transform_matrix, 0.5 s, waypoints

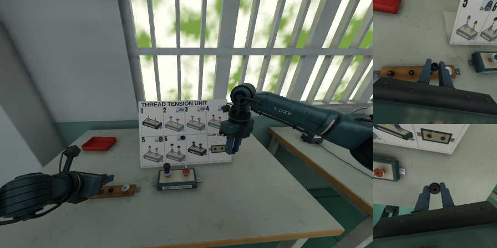R 509 -180 138, 0 0 -100, 44 -90 0, 24. L 436 268 78, 74 -12 -66, -17 -99 0, 18. Base. Camera 121 -1 448, 89 -1 -46, -1 -100 0
right matrix: 0.900 0.437 -0.004 0.509 0.437 -0.900 -0.005 -0.180 -0.006 0.002 -1.000 0.138; gripper: 0.024
left matrix: 0.654 -0.167 0.737 0.436 -0.113 -0.986 -0.123 0.268 0.748 -0.002 -0.664 0.078; gripper: 0.018
base: 0.000 0.000 0.000

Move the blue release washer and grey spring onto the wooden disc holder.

right matrix: 0.899 0.438 -0.004 0.509 0.438 -0.899 -0.004 -0.180 -0.005 0.002 -1.000 0.138; gripper: 0.015
left matrix: 0.655 -0.167 0.737 0.435 -0.112 -0.986 -0.123 0.272 0.747 -0.002 -0.664 0.053; gripper: 0.012
